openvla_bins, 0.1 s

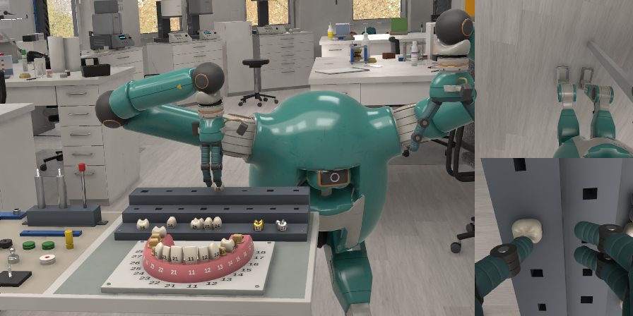R -51 43 1607, 6 95 31, -16 32 -94, 34, tips 0 -26 146, 12 25 147, -12 25 147. L 439 -32 1411, 4 97 22, -100 5 -2, 126, tips 0 75 145, 12 -74 147, -12 -74 147. Base. Camera 510, -4 -97 -22

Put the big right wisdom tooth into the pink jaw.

129 127 134 128 128 128 68 128 128 128 128 128 128 128 128 128 128 128 128 128 128 128 255 128 128 128 128 128 128 128 128 128 128 128 128
